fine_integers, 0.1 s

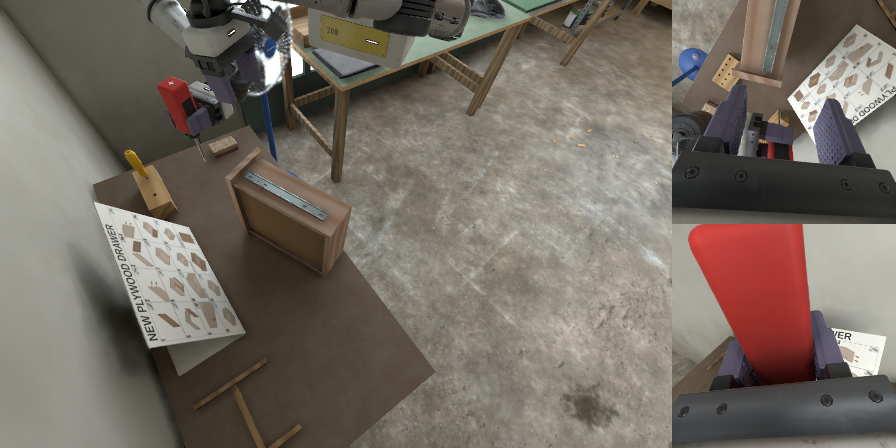R 603 -189 1244, 100 -6 5, -6 -100 -1, 42. L 579 -42 1360, 1 17 -99, 100 -5 0, 62. Base. Camera 976 298 1700, -50 -17 -85, -39 92 5
60261,-18863,124387,21401,-699,22458,4214,57901,-4181,136044,-21842,-20844,-1840,6187,0,0,0

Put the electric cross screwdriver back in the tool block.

60787,-24098,124124,21291,-943,22341,3229,57912,-4182,136091,-21842,-20839,-1846,6187,-3,-4,3
